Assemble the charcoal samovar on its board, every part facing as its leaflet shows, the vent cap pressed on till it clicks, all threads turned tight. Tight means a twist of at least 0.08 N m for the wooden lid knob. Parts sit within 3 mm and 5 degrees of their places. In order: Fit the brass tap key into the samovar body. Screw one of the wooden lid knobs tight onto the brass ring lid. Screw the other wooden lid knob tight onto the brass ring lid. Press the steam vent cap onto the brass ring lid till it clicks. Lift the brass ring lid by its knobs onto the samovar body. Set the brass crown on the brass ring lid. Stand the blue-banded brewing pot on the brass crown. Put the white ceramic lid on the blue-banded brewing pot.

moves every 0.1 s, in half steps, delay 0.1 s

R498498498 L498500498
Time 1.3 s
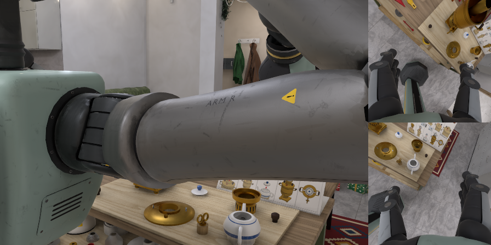C511 R550523407526573563596472493126t500425645i523574647m500574647r477574647e538507298 L388526493526590535595470506126t500576645i523426647m500426647r477426647e306478428

R498494500 L498494498
R498482500e500484500 L498482500e500482500
R498466498e500468500 L500466500e500466502
R500454498e500456500 L500454500e500456500
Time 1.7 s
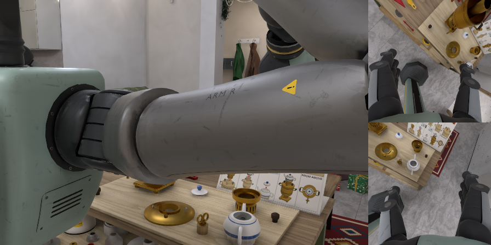C511 R550519407525573563596472493126t500425645i523574647m500574647r477574647e538504299 L388522493526590535595470506126t500576645i523426647m500426647r477426647e306474428

R498446500e500450502 L498446498e502452496
R498450500e500454502 L498450498e500454498
R498454498e500456500 L498454498e500456500
R500456498e500458500 L498458500e500458500
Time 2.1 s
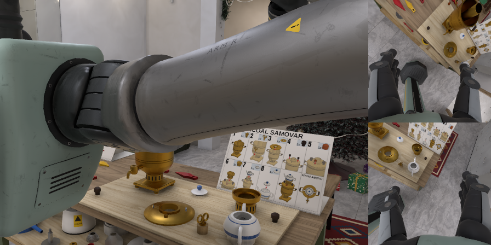C511 R550510407525573563596472493126t500425645i523574647m500574647r477574647e538496299 L388513493526590535595470506126t500576645i523426647m500426647r477426647e307467428

R500458500e500458500 L498458500e500458500
R498462500e500462500 L498462498e498460502
R498470498e500468498 L498472498e496466506
R498484498 L498486498e496480504
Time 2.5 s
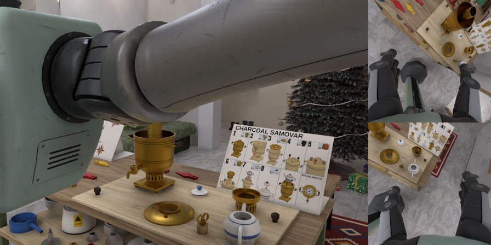C511 R550501407525573563596472493126t500425645i523574647m500574647r477574647e538487299 L388504493526590535595470506126t500576645i523426647m500426647r477426647e307457428

L500496500
hold
hold
hold
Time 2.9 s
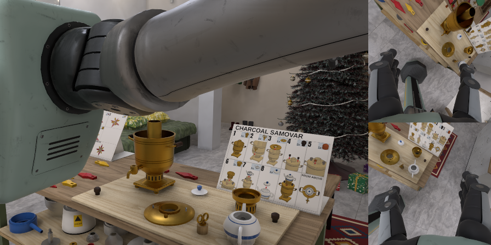C511 R550500407525573563596472493126t500425645i523574647m500574647r477574647e538484298 L388503493526590535595470506126t500576645i523426647m500426647r477426647e306455428

L498498498
B503504499
B508513498
B514523496
B519531494
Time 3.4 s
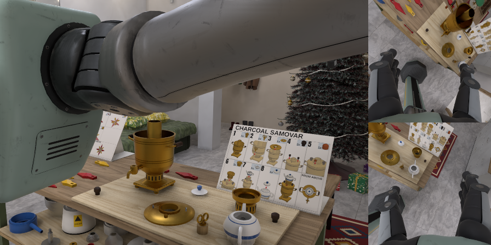C511 R548500410526573564596473492126t500425645i523574647m500574647r477574647e535484303 L387502497526590536595470505126t500576645i523426647m500426647r477426647e304455434

B524539493
B528546492
B531551491
B533555490
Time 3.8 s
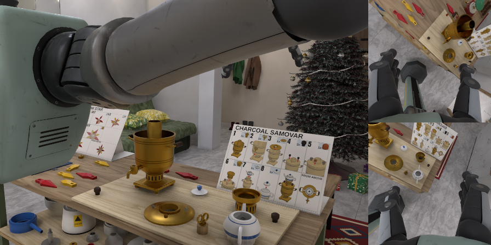C511 R537500428527573563596472490126t500425645i523574647m500574647r477574647e522484320 L378503519528590534595470503126t500576645i523426647m500426647r477426647e294455457

B534556490
B534555490
B533553490
B531550491
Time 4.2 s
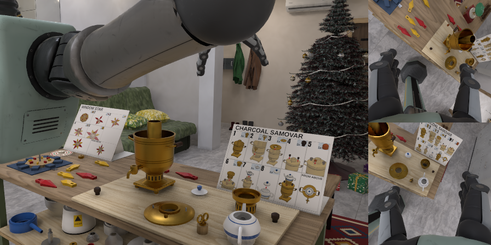C511 R524500450529573562595472487126t500425645i523574647m500574647r477574647e506484341 L368503545529590533595470500126t500576645i523426647m500426647r477426647e283455485

B528546492
B524539493
B518530495
B513522496
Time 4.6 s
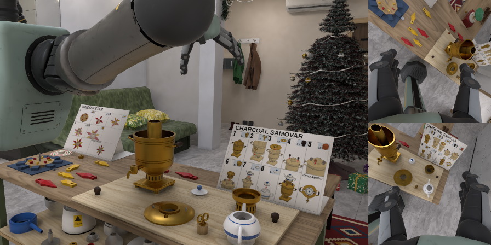C511 R516500466531573561595472485126t500425645i523574647m500574647r477574647e496484357 L361504565529590532595469499126t500576645i523426647m500426647r477426647e275455506

B508513498
hold
hold
hold
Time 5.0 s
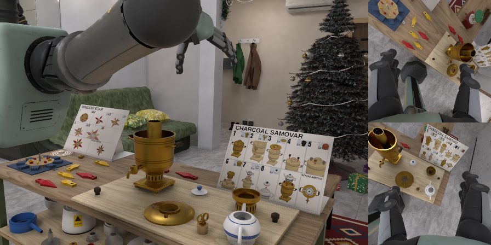C511 R515500468531573561595472485126t500425645i523574647m500574647r477574647e493485360 L360503567529590533595470498126t500576645i523426647m500426647r477426647e274455510

hold
hold
hold
hold
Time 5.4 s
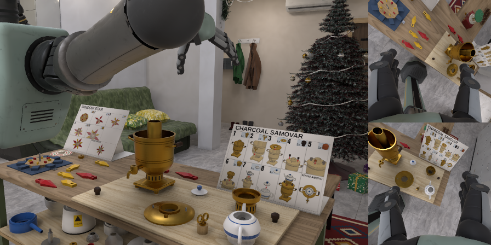C511 R515500468531573561595472485126t500425645i523574647m500574647r477574647e494484360 L361503567529590533595470498126t500576645i523426647m500426647r477426647e274455510

hold
hold
hold
Ri500504499r500504499
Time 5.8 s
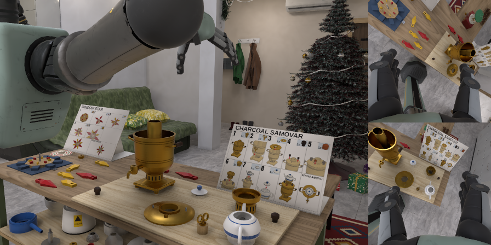C511 R515500468531573561595472485126t500425645i523574647m500574647r477574647e494484361 L361503567529590533595470498126t500576645i523426647m500426647r477426647e274455510

Ri500512494r500512494
Ri500518490r500518490
Ri500517490r500517490
Ri500514491r500514491
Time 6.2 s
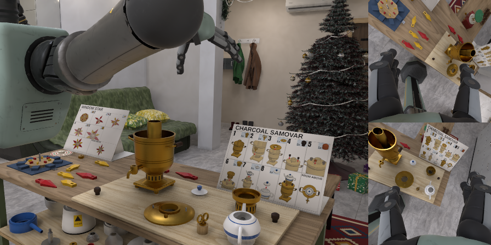C511 R515500468531573561595472485126t500425645i523587640m500574647r477587640e494484361 L361503567529590533595470498126t500576645i523426647m500426647r477426647e274455510

Ri500511492r500511492
Ri500509493r500509493
hold
hold
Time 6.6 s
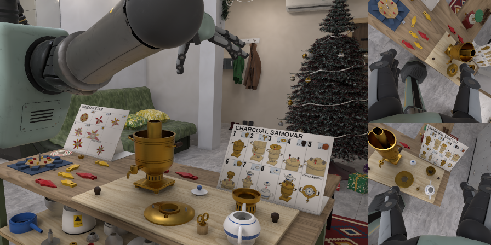C511 R515500468531573561595472485126t500424645i523602629m500574647r477602629e494484361 L361503567529590533595470498126t500576645i523426647m500426647r477426647e274455510

R498500500
R500504502502502504500
R503508506503506510500
R505514508505510514500
R507520513506512519500
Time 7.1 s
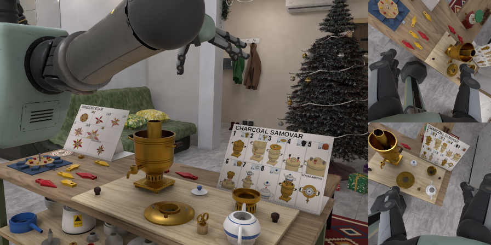C511 R515502469529574561596478482126t500424645i523603629m500574647r477603629e495485361 L361503567529590533595470498126t500576645i523426647m500426647r477426647e274455510

R506526519508514525500e523520514
R508532523507518531500e532524521
R508540527507522535500e532524525
R507546531505524537500e532522525
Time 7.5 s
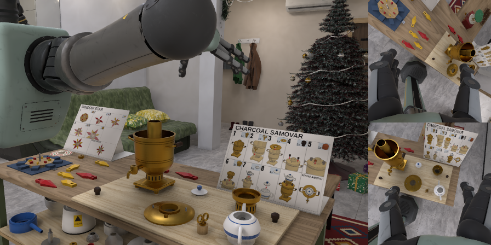C511 R517507473522575562596495471126t500424645i523603629m500574647r477603629e499489364 L361503567529590533595470498126t500576645i523426647m500426647r477426647e274455510

R505552535505528541500e535524533
R503558538502530544500e537526533
R499566540500532546500e537528537
R494572544496536548500e540526545
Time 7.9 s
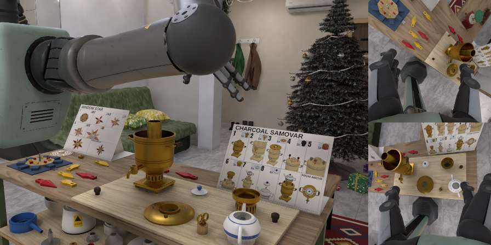C511 R518519481511578561585525453126t500424645i523603629m500574647r477603629e507494371 L361503567529590533595470498126t500576645i523426647m500426647r477426647e274455510

R490576545492538548500e542524552
R484584545488538547500e540524553
R480588543486540545500
R477590538481542541500
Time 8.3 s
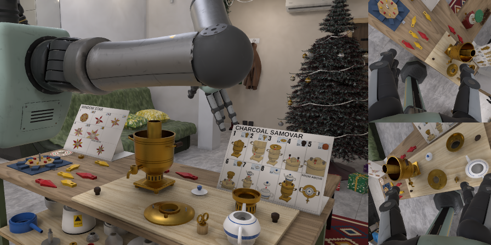C511 R516539492495584555550549429126t500424645i523603629m500574647r477603629e517501384 L361503567529590533595470498126t500576645i523426647m500426647r477426647e274455510

R475592534477544536500e533516565 Le500500502
R473596530473546534500e529508565
R472598524469548530500e526504570
R473600514468546525500e524506568
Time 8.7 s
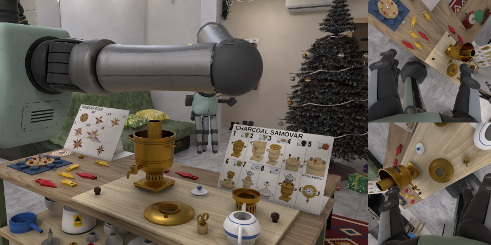C511 R511559499487590542509543410126t500424645i523603629m500574647r477603629e524504399 L361503567529590533595470498126t500576645i523426647m500426647r477426647e273455510

R476596504468546517500e519502564
R480590494467546511500e517496564
R487584487467546505500e515492563
R496578482470544500500e509492561
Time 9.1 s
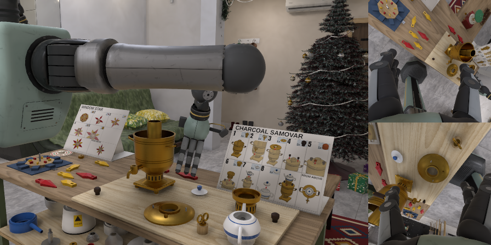C511 R506580500486596523472519406126t500424645i523603629m500574647r477603629e527503413 L361503567529590533595470498126t500576645i523426647m500426647r477426647e273455510

R502570476472540496500e508492555
R506564470472538494500e506488555
R513554467475538490500e504488548
R519546467479534486500e500486548
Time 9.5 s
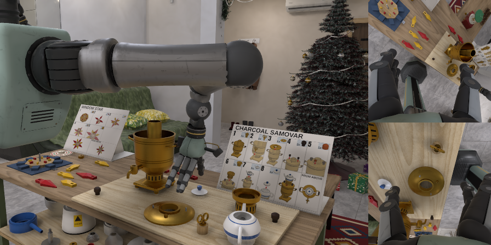C511 R507596494493600505445501416126t500424645i523603629m500574647r477603629e529501424 L361503568529590533595470498126t500576645i523426647m500426647r477426647e273455510

R521540466481530484500e501484540
R523530470485526485500e499486536
R522524472487524485500e500490528
R520518476489520487500e498490530
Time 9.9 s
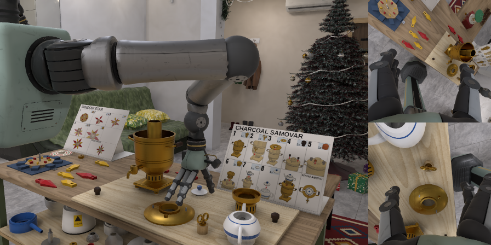C511 R512604488503600493428497431126t500424645i523603629m500574647r477603629e528498432 L361503568529590533595470498126t500576645i523426647m500426647r477426647e273455510

R518514479493514489500e498490520
R515508485495510492500e499496514
R509504489497508494500e499498510
R503502492e500494506
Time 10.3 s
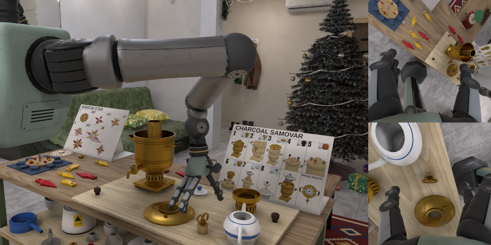C511 R516608484509599486421499439126t500424645i523603629m500574647r477603629e528497435 L361503568529590533595470498126t500576645i523426647m500426647r477426647e273455510

Re500498502
hold
hold
hold
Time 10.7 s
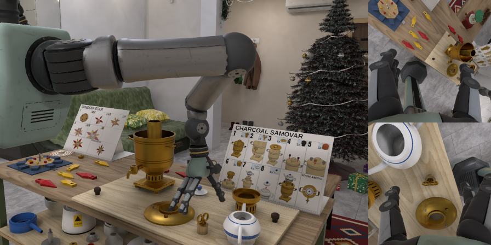C511 R516608483510599486420500440126t500424645i523603629m500574647r477603629e528497435 L361503568529590533595470498126t500576645i523426647m500426647r477426647e273455510

hold
hold
R498498498
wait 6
Rt500503500m500497500
Rt500507500m500493500
Rt500510500m500491500
Rt500511500m500490500
Rt500509500m500490500
Rt500508499m500489499
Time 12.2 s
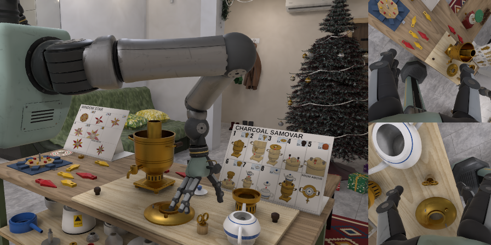C511 R516608483510599486420500440109t500436646i523603629m500562647r477603629e528497435 L361503568529590533595470498126t500576645i523426647m500426647r477426647e273455510

Rt500506499m500489499
Rt500506500m500489500
Rt500506500m500490500
Rt500508500m500494500
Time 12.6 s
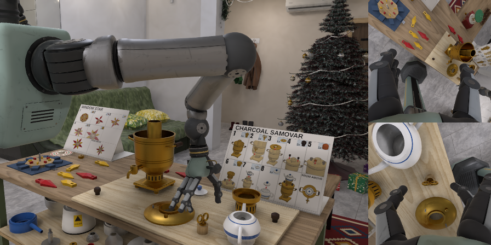C511 R516608483510599486420500440088t500443645i523603629m500549646r477603629e528497435 L361503568529590533595470498126t500576645i523426647m500426647r477426647e273455510

Rt500509500m500495500
Rt500509500m500496500
Rt500509500
Rt500499500m500496500
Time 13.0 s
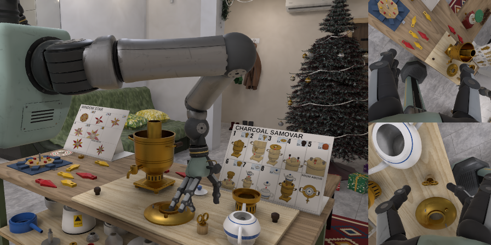C511 R516608483510599486420500440073t500452645i523603629m500543646r477603629e528497435 L361503568529590533595470498126t500576645i523426647m500426647r477426647e273455510

Rt500502500i500498502m500490499r500498502
Rt500499499i500499500m500499500r500499500
Rt500503499
Rt500504500i500501499r500501499
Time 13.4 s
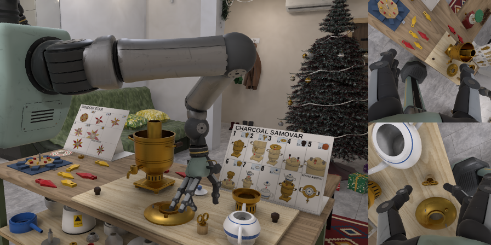C511 R516608483510599486420500440066t500453645i523602630m500537646r477602630e528497435 L361503568529590533595470498126t500576645i523426647m500426647r477426647e273455510

Ri500502498r500502498
R498500498
Ri500504496m500501500r500504496
R498502500i500504496r500503497
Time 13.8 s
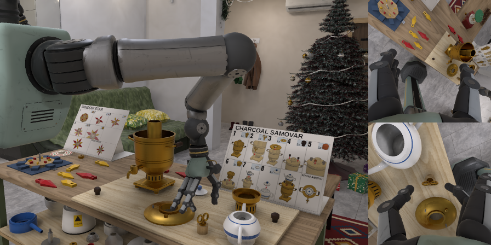C511 R516608483510599486420500440065t500457645i523599633m500540646r477599633e528497435 L361503568529590533595470498126t500576645i523426647m500426647r477426647e273455510

R498502500r500503498
R498502500
R498502500r500504496
R498502498500502498500r500502498
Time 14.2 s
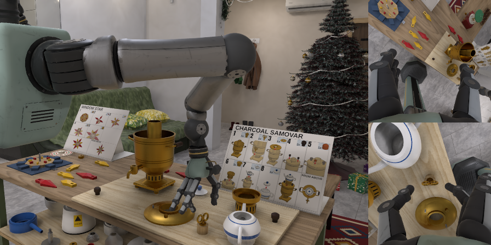C511 R516609483510599486420500440066t500457645i523599632m500541646r477601631e528497436 L361503568529590533595470498126t500576645i523426647m500426647r477426647e273455510

R498502498
hold
R498502500
hold
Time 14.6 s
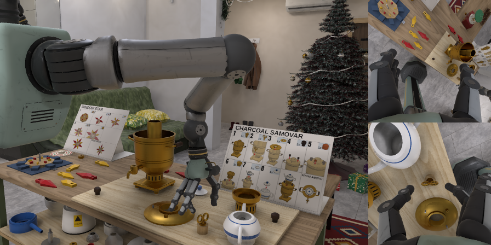C511 R516609483511598486420500441066t500457645i523599632m500541646r477602629e528497436 L361503568529590533595470498126t500576645i523426647m500426647r477426647e273455510

R498502500
hold
R498502500
R498502500500502500500
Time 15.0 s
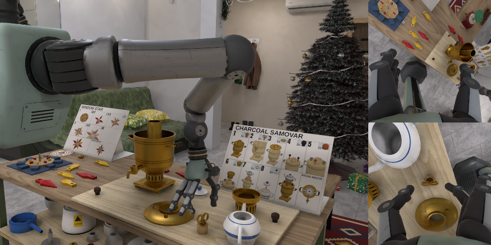C511 R515610484511598486420500441066t500457645i523599632m500541646r477602629e528498437 L361503568529590533595470498126t500576645i523426647m500426647r477426647e273455510

R498502500
hold
R498502500
R498506500
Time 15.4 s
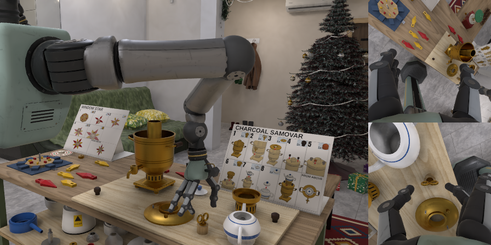C511 R515611484511598486419500441066t500457645i523599632m500541646r477602629e528498437 L361503568529590533595470498126t500576645i523426647m500426647r477426647e273455510

R498512498
R500518498
R500524498
R500526498
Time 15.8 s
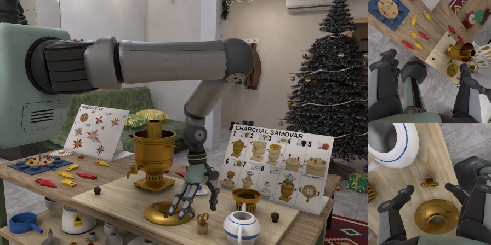C511 R515615484511598486419500441066t500457645i523599632m500541646r477602629e528500439 L361503568529590533595470498126t500576645i523426647m500426647r477426647e273455510

R498522498e500520502 Le502498502
R498514500e502524498
R498508498
hold
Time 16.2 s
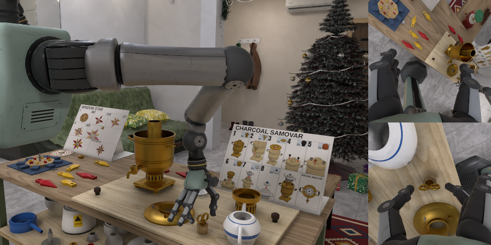C511 R515619484510598486419500441066t500457645i523599632m500541646r477602629e528504439 L361503568529590533595470498126t500576645i523426647m500426647r477426647e273455510

hold
Rt500501500i500504497m500498500
Rt500505500m500495500
hold
Rt500505500m500495500
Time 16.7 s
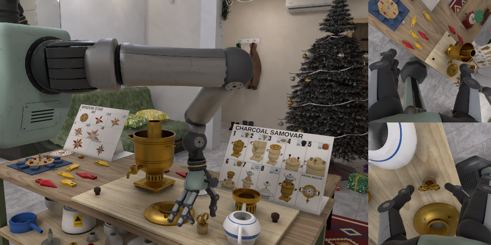C511 R515619484511598486419500441063t500458645i523601631m500539646r477602629e528504439 L361503568529590533595470498126t500576645i523426647m500426647r477426647e273455510

Rt500505500m500495500
Rt500505500m500495500
Rt500505500m500495500
Rt500505500m500495500
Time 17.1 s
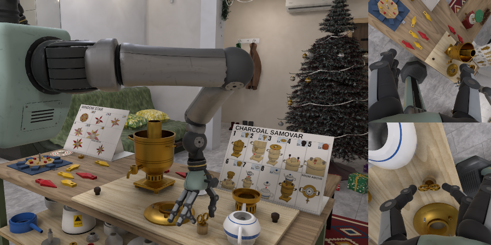C511 R515619484511598486419500441050t500464645i523603629m500533646r477602629e528504439 L361503568529590533595470498126t500576645i523426647m500426647r477426647e273455510

Rt500505500m500495500
Rt500506500m500495500
Rt500501500m500499500
Rt500504499i500498502m500493499r500499501
Rt500508497i500495504m500486496r500494505
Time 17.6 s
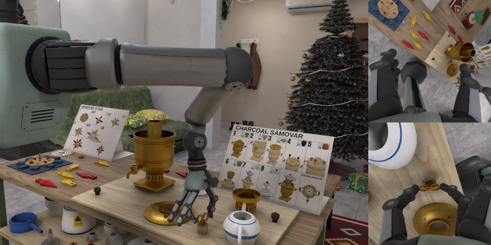C511 R515619484511598486419500441043t500468645i523603629m500529647r477602629e528504439 L361503568529590533595470498126t500576645i523426647m500426647r477426647e273455510

Rt500511497i500494505m500482495
Ri500494505m500484495r500494505
Rt500512497i500494505m500483495r500494505
Ri500494505r500493505
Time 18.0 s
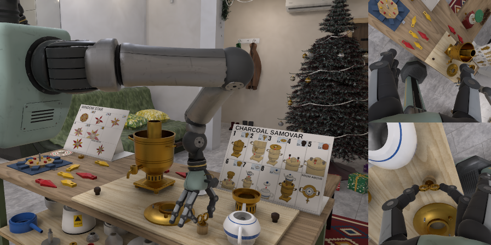C511 R515619484511598486419500441041t500469645i523596635m500528646r477596635e528504439 L361503568529590533595470498126t500576645i523426647m500426647r477426647e273455510

Ri500493505r500493505
Rr500493504
Rr500494504
Ri500498501r500494503
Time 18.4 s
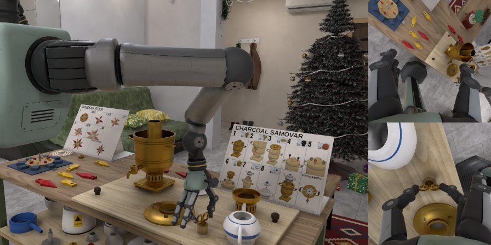C511 R515619484511598486419500441041t500469645i523589640m500528646r477587641e528504439 L361503568529590533595470498126t500576645i523426647m500426647r477426647e273455510

Ri500497501r500495503
R500492500
R500482498i500496502r500497502
R498468498i500494503r500498501
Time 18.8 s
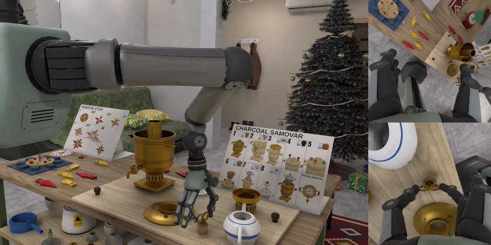C511 R515618484511598486419500441041t500469645i523586641m500528646r477583643e528504439 L361503568529590533595470498126t500576645i523426647m500426647r477426647e273455510

R496458500
R494450505500496500500i500495502
R487446511500490500500i500496502
R474450526500478500500
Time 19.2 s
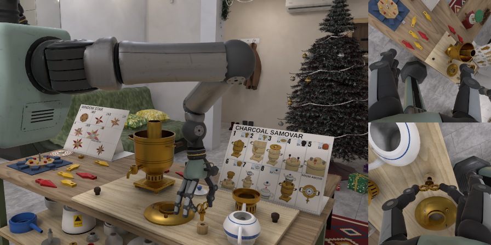C511 R514608485511598486420500440041t500469645i523580644m500528646r477581644e528500436 L361503567529590533595470498126t500576645i523426647m500426647r477426647e273455510

R458456543500466500500
R441464559500452500500e484472573
R430468570498442500500e474458594
R425470576498438500500e466454600
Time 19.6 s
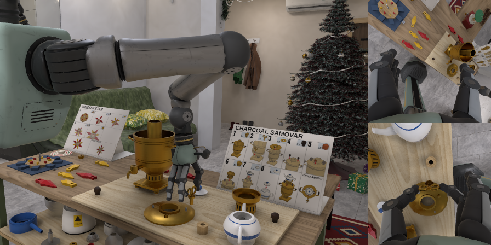C511 R502599497515598491446500416041t500469645i523578645m500528646r477581644e525492451 L361503567529590533595470498126t500576645i523426647m500426647r477426647e273455510

R423470578500438500500e462464591
R423470576500436500500e459472585
R423470576500436502500e455476579
R425474576500438502500e454482572
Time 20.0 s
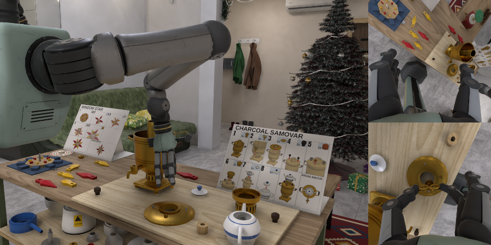C511 R485593514518598498492500400041t500469645i523578645m500528646r477581644e516485469 L360503568529590533595470498126t500576645i523426647m500426647r477426647e273455510

R425474576500436500500e450480568
R425472576500434500500e449480562
R423472576500434500500e447482558
R425476576500434502500e448484552
